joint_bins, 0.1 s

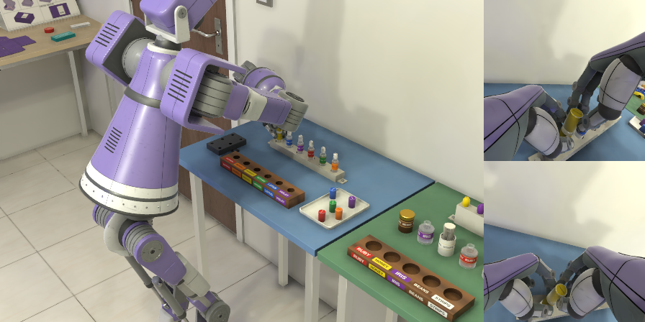R joints 81 1 -82 83 25 -106 106, 500 65 908, 0 0 -100, 83 -55 0, 5, tips 13 38 123, 25 64 126, 6 51 122, -10 43 56. L joints 61 40 -64 71 132 -40 -21, 504 71 869, -32 -78 -53, -92 38 0, 11, tips 14 -35 124, 24 -60 125, 8 -63 125, -10 -43 56. Torso joints 479. Base. Camera -742 -1316 1868, 53 68 -51, 78 -63 -3

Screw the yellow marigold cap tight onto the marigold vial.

128 125 128 124 127 124 132 0 128 131 126 127 126 127 128 127 127 128 128 128 128 128 128 128 128 128 128 1 128 128 128 128 128 128 128 128 128 128 128 128 128 128 128 128
